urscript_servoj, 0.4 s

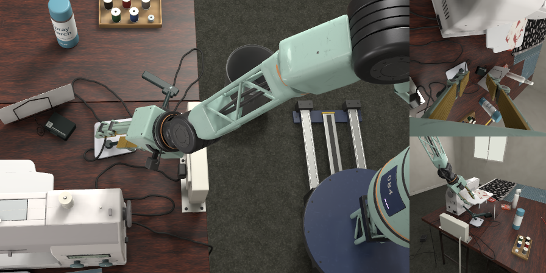R joints 3 39 113 59 -16 42, 918 -132 220, 55 -27 -79, 76 -23 61, 56. Torso joints 144. Camera 843 383 1566, -11 -35 -93, -99 7 9
servoj([0.0601, 0.6886, 1.9754, 1.0369, -0.2750, 0.7400])
rq_move(174)
set_torso([0.144])

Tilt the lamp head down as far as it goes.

servoj([0.0915, 0.6315, 2.0184, 0.9551, -0.2894, 0.4748])
